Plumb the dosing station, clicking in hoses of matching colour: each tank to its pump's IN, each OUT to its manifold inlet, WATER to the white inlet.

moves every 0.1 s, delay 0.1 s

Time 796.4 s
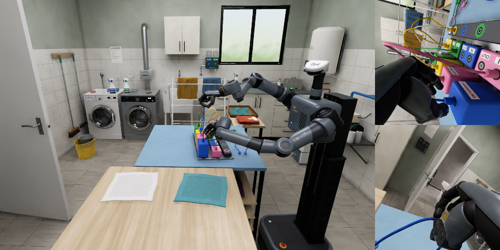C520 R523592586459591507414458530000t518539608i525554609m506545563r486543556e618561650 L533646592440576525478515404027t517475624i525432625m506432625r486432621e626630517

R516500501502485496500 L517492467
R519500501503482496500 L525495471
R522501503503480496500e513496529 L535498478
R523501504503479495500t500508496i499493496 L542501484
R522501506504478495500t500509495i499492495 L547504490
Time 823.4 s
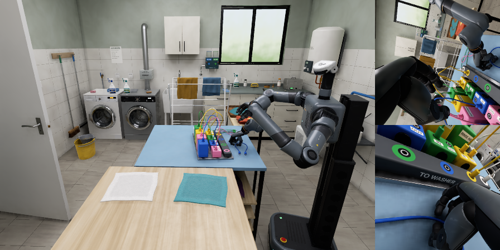C520 R591687643500600500416500554004t518531607i525559608m506544575r487540567e664599694 L581608577446576536471524407036t517480624i526427625m506427624r485427621e643631492

Rt500503501i500496501
Rt500503501i500496501
Rt500503501i500496501
Rt500503500i500496500
Rt500504501i500496500
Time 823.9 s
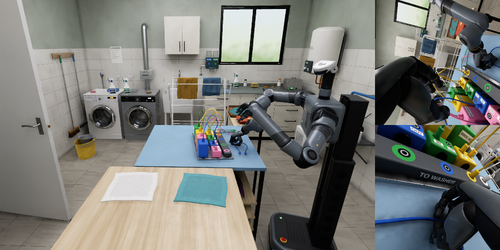C520 R591687643500600500416500554000t518535607i524552609m506544575r487540567e664599694 L581608577446576536471524407036t517480624i526427625m506427624r485427621e643631492

Ri500496500
Rt500504501i500498500
Rt500505498i500495497m500500499r500500499
Rt501511494i499489492m500500497r500500497
Rt502516491i499485489
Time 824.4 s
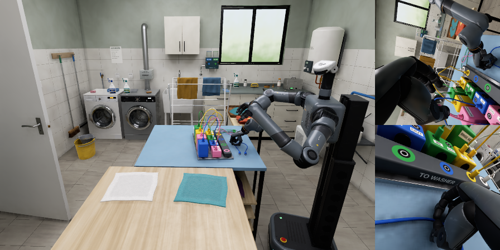C520 R591687643500600500416500554000t518536608i524552609m506544575r487541566e664599694 L581608577446576536471524407036t517480624i526427625m506427624r485427621e643631492

R501503501m500500497r500500497
R501498501m500500497r500500497
R501492501m500500497r500500497
R500485500m500500497r500500497
R500481500m500500497r500500497
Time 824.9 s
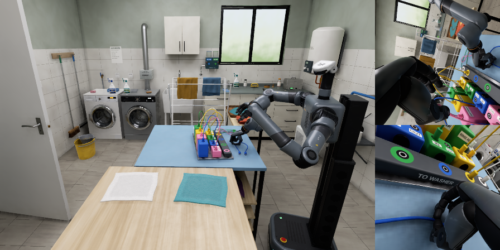C520 R591685643500600500416500554000t518537608i524551609m506544570r487541561e665598695 L581608577446576536471524407036t517480624i526427625m506427624r485427621e643631492

R500482499m500500497
R501482498m500500497r500501497
R501474497m500500497e502482501
R501463496
R501457496500501500500m500501498r500501499
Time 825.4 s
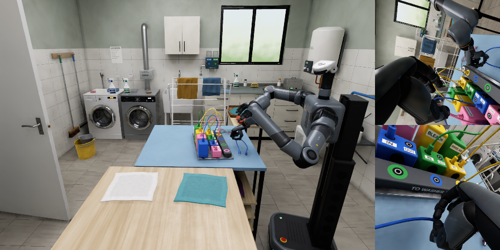C520 R592673643500600500416500554000t518537608i524551609m506544565r487541557e666592696 L581608577446576536471524407036t517480624i526427625m506427624r485427621e643631492

R501456495 L501500500
R501456495r500501499
R500458496500501500500e504477498
R500467497
R501477497
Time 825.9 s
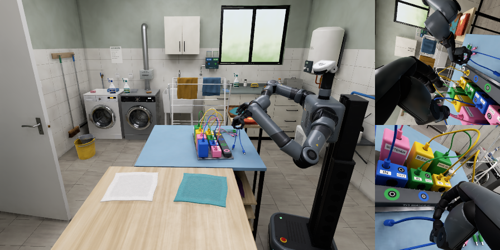C520 R592649640499600500417500556000t518537608i524551609m506545563r486543556e669580697 L581608577446576536471524407036t517480624i526427625m506427624r485427621e643631492

R501489499
R500497500
hold
hold
hold
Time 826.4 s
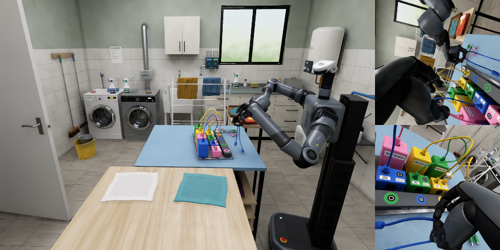C520 R592645640500600500417500556000t518537608i524551609m506545563r486543556e670577697 L581608577446576536471524407036t517480624i526427625m506427624r485427621e643631492

hold
hold
hold
hold
hold
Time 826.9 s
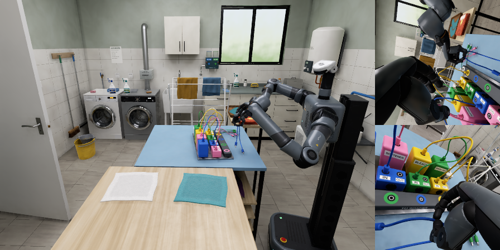C520 R592645640500600500417500556000t518537608i524551609m506545563r486543556e670577697 L581608577446576536471524407036t517480624i526427625m506427624r485427621e643631492

hold
hold
hold
hold
hold
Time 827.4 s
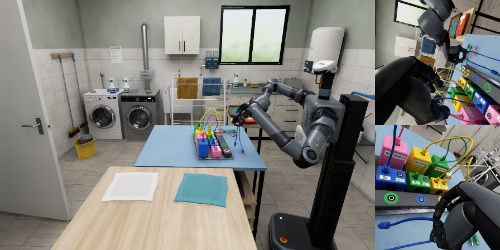C520 R592645640500600500417500556000t518537608i524551609m506545563r486543556e670577697 L581608577446576536471524407036t517480624i526427625m506427624r485427621e643631492

R500498500
R500496499
R500492498
R501488497
R501483496500501500500
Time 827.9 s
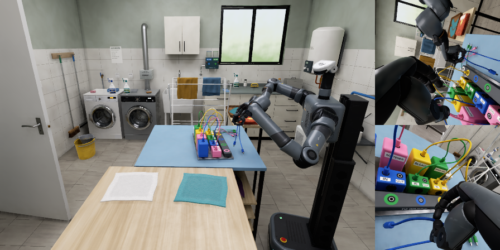C520 R592643639500600500417500556000t518537608i524551609m506545563r486543556e670576697 L581608577446576536471524407036t517480624i526427625m506427624r485427621e643631492

R501480495
R501476494
R502472493
R503469494500501500500e502484495
R504466494i499485489e503482494 L501500501t500501500i500499500m500499500r500499500
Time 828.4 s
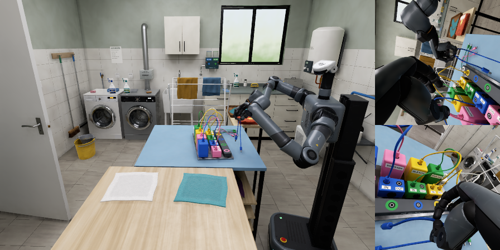C520 R593630636500600500418500557000t518537608i524551609m506545563r486543556e670572695 L581608577446576536471524407036t517480624i526427625m506427624r485427621e643631492

R506463493 L503504505500499500500
R509464493500499499500 L506509511500498500500t500502500i500498500m500498500r500498500
R509466493500498499500 L511516521500496500500t500501500i500499500
R507468493501496500500 L516523531500494500500t500502500i500498500r500498500
R504472491501495500500 L518528536500493500500i500499500m500499500
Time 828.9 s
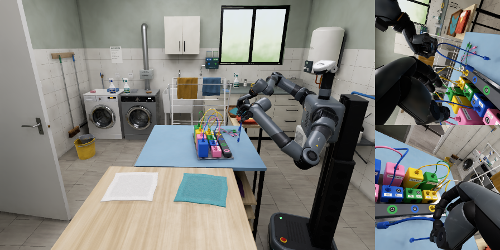C520 R597611632500600500417500556000t518537608i524551609m506545563r486543556e673564693 L584613584445576534476524406039t517481624i526425625m506425624r485425621e644633492

R501476489500494500500 L519530538500493500500t500502500i500498500m500498500r500498500e501511507
R498481488500492500500 L519530538500493500500r500499500
R497486488500491500500e500494496 L519530538501494500500t500502500i500498500m500498500r500498500
R496494489499491500500e499496497 L520530538501494500500r500499500
R496500490500491500500 L520530537500494499500
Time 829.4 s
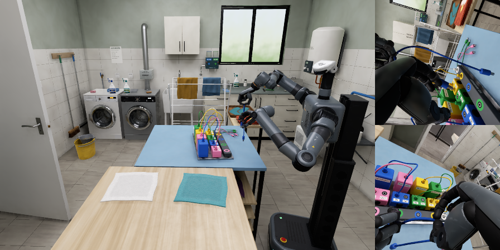C520 R596601626500600500410500543000t518537608i524551609m506545563r486543556e673560691 L594630604440576526489524404044t517483624i526423625m506423624r485423621e644638496

R494505490500491500500 L518529534500495499500
R491509489499492501500 L516528531500496500500
R489511489499493501500 L514527526500497500500
R488511489500494500500 L512524521
R490511491500495500500 L510519515
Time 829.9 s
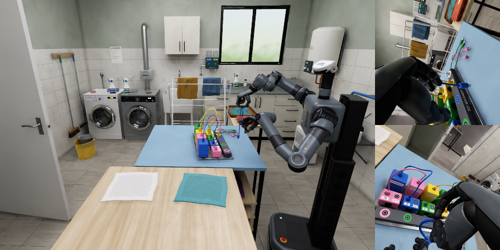C520 R592605620500600500404500529000t518537608i524551609m506545563r486543556e670561689 L603645621439576521497524403045t517484624i526422625m506422624r485422621e643646507

R492511493500496500500 L507512509
R495511496 L503506504
R498511499500499501500
R500510500
R500507500
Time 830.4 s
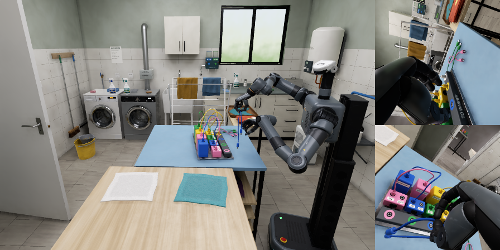C520 R589611618500600500403500524000t518537608i524551609m506545563r486543556e667565688 L605650624439576521497524403045t517484624i526422625m506422624r485422621e645650510

R500503499
R500501499
hold
hold
hold
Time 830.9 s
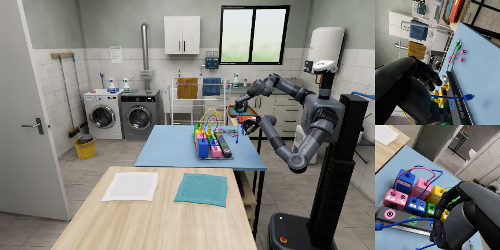C520 R589612617500600500403500524000t518537608i524551609m506545563r486543556e666566688 L605650624439576521497524403045t517484624i526422625m506422624r485422621e645650510

hold
hold
hold
hold
hold
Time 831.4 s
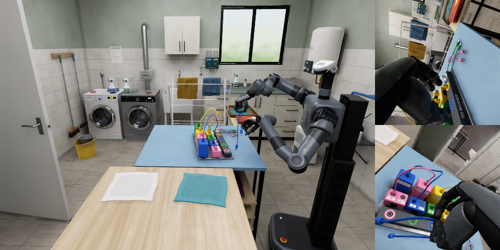C520 R589612617500600500403500524000t518537608i524551609m506545563r486543556e666566688 L605649624439576521497524403045t517484624i526422625m506422624r485422621e645650510

hold
hold
hold
hold
hold
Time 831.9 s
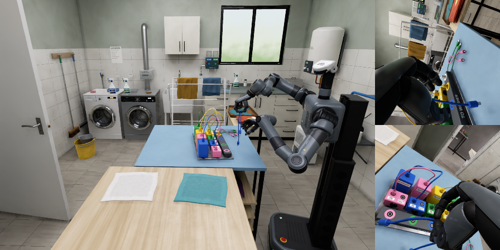C520 R589612617500600500403500524000t518537608i524551609m506545563r486543556e666566688 L605649624439576521497524403045t517484624i526422625m506422624r485422621e644650510

hold
hold
hold
hold
hold
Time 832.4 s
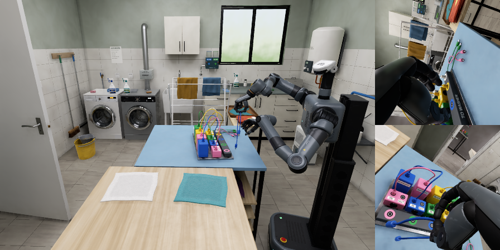C520 R589612617500600500403500524000t518537608i524551609m506545563r486543556e666566688 L605649624439576521497524403045t517484624i526422625m506422624r485422621e645650510

hold
hold
hold
hold
hold
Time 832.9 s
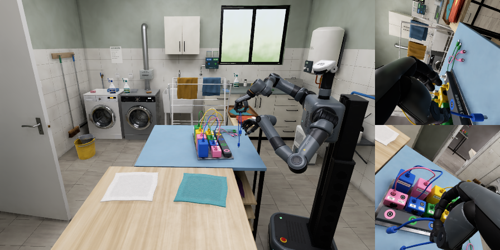C520 R589612617500600500403500524000t518537608i524551609m506545563r486543556e666566688 L605649624439576521497524403045t517484624i526422625m506422624r485422621e645650510

hold
hold
hold
hold
hold
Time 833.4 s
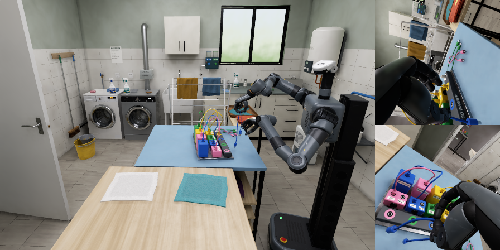C520 R589612617500600500403500524000t518537608i524551609m506545563r486543556e666566688 L605649624439576521497524403045t517484624i526422625m506422624r485422621e645650510

hold
hold
hold
hold
hold
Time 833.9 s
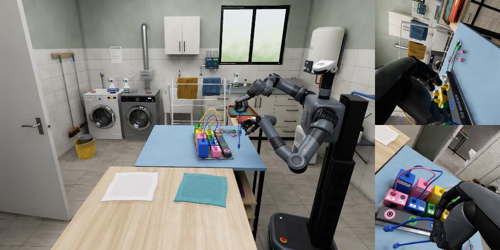C520 R589612617500600500403500524000t518537608i524551609m506545563r486543556e666566688 L605649624439576521497524403045t517484624i526422625m506422624r485422621e645650510

hold
hold
hold
hold
hold
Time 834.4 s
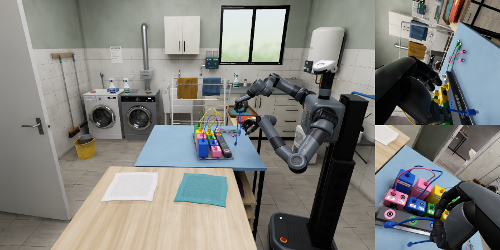C520 R589612617500600500403500524000t518537608i524551609m506545563r486543556e666566688 L605649624439576521497524403045t517484624i526422625m506422624r485422621e645650510

hold
hold
hold
hold
hold
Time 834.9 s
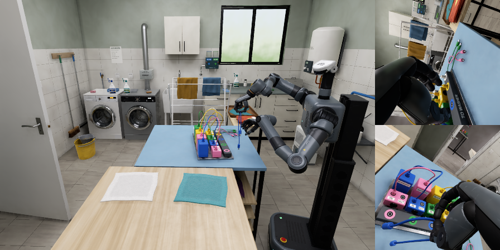C520 R589612617500600500403500524000t518537608i524551609m506545563r486543556e666566688 L605649624439576521497524403045t517484624i526422625m506422624r485422621e645650510

hold
hold
hold
hold
hold
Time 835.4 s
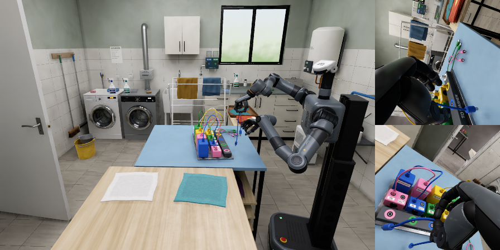C520 R589612617500600500403500524000t518537608i524551609m506545563r486543556e666566688 L605649624439576521497524403045t517484624i526422625m506422624r485422621e645650510

hold
hold
hold
hold
hold
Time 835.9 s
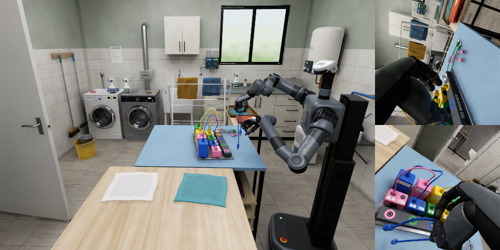C520 R589612617500600500403500524000t518537608i524551609m506545563r486543556e666566688 L605649624439576521497524403045t517484624i526422625m506422624r485422621e645650510

hold
hold
hold
hold
hold
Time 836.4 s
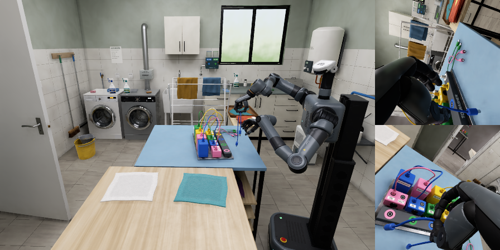C520 R589612617500600500403500524000t518537608i524551609m506545563r486543556e666566688 L605649624439576521497524403045t517484624i526422625m506422624r485422621e645650510

hold
hold
hold
hold
hold
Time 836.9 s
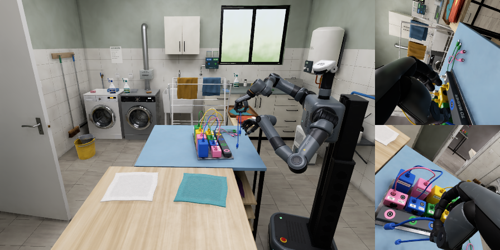C520 R589612617500600500403500524000t518537608i524551609m506545563r486543556e666566688 L605649624439576521497524403045t517484624i526422625m506422624r485422621e645650510

hold
hold
hold
hold
hold
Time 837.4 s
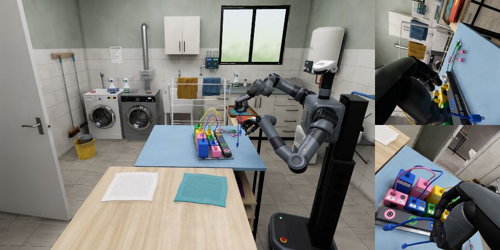C520 R589612617500600500403500524000t518537608i524551609m506545563r486543556e666566688 L605649624439576521497524403045t517484624i526422625m506422624r485422621e645650510

hold
hold
hold
hold
hold
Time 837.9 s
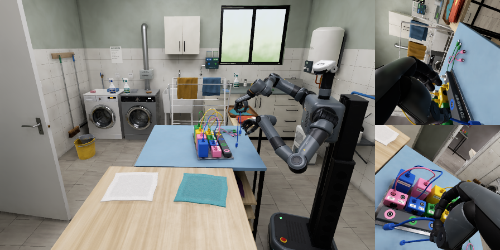C520 R589612617500600500403500524000t518537608i524551609m506545563r486543556e666566688 L605649624439576521497524403045t517484624i526422625m506422624r485422621e645650510

hold
hold
hold
hold
hold
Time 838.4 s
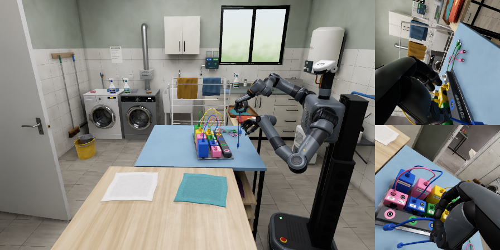C520 R589612617500600500403500524000t518537608i524551609m506545563r486543556e666566688 L605649624439576521497524403045t517484624i526422625m506422624r485422621e645650510

hold
hold
hold
hold
hold
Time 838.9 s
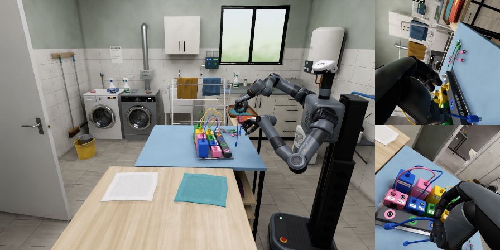C520 R589612617500600500403500524000t518537608i524551609m506545563r486543556e666566688 L605649624439576521497524403045t517484624i526422625m506422624r485422621e645650510

hold
hold
hold
hold
hold
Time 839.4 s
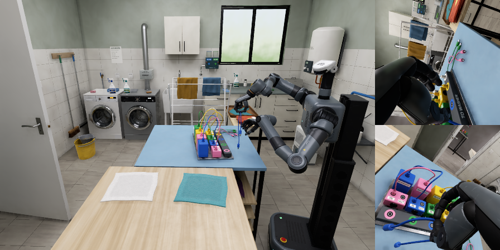C520 R589612617500600500403500524000t518537608i524551609m506545563r486543556e666566688 L605649624439576521497524403045t517484624i526422625m506422624r485422621e645650510

hold
hold
hold
hold
hold
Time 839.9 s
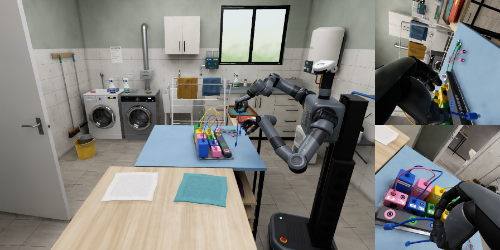C520 R589612617500600500403500524000t518537608i524551609m506545563r486543556e666566688 L605649624439576521497524403045t517484624i526422625m506422624r485422621e645650510

hold
hold
hold
hold
hold
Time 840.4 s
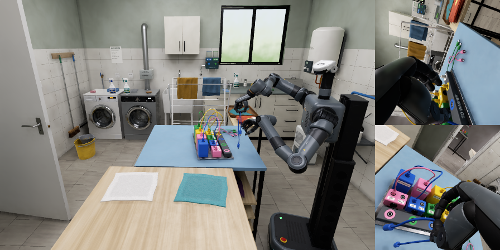C520 R589612617500600500403500524000t518537608i524551609m506545563r486543556e666566688 L605649624439576521497524403045t517484624i526422625m506422624r485422621e645650510

hold
hold
hold
hold
hold
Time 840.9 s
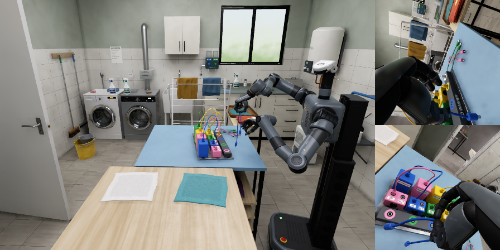C520 R589612617500600500403500524000t518537608i524551609m506545563r486543556e666566688 L605649624439576521497524403045t517484624i526422625m506422624r485422621e645650510

hold
hold
hold
hold
hold
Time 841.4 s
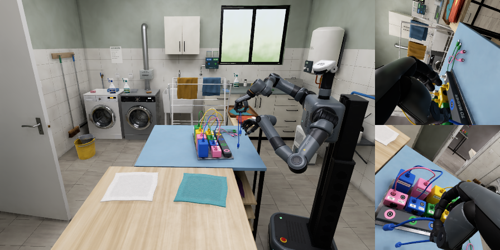C520 R589612617500600500403500524000t518537608i524551609m506545563r486543556e666566688 L605649624439576521497524403045t517484624i526422625m506422624r485422621e645650510

hold
hold
hold
hold
hold
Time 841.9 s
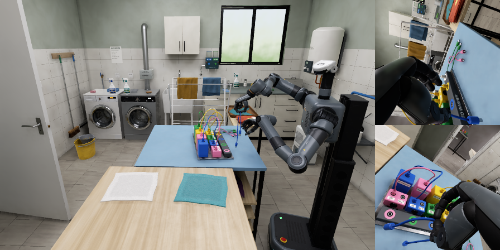C520 R589612617500600500403500524000t518537608i524551609m506545563r486543556e666566688 L605649624439576521497524403045t517484624i526422625m506422624r485422621e645650510

hold
hold
hold
hold
hold
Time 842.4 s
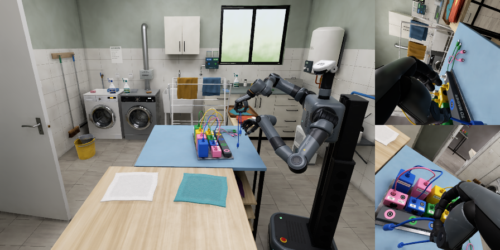C520 R589612617500600500403500524000t518537608i524551609m506545563r486543556e666566688 L605649624439576521497524403045t517484624i526422625m506422624r485422621e645650510

hold
hold
hold
hold
hold
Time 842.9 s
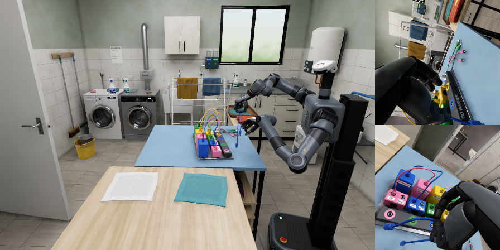C520 R589612617500600500403500524000t518537608i524551609m506545563r486543556e666566688 L605649624439576521497524403045t517484624i526422625m506422624r485422621e645650510

hold
hold
hold
hold
hold
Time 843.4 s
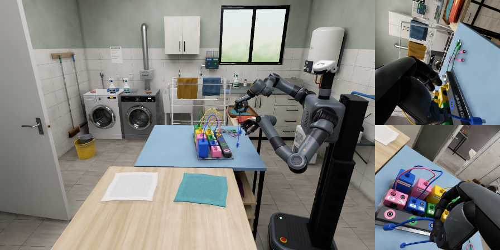C520 R589612617500600500403500524000t518537608i524551609m506545563r486543556e666566688 L605649624439576521497524403045t517484624i526422625m506422624r485422621e645650510

hold
hold
hold
hold
hold
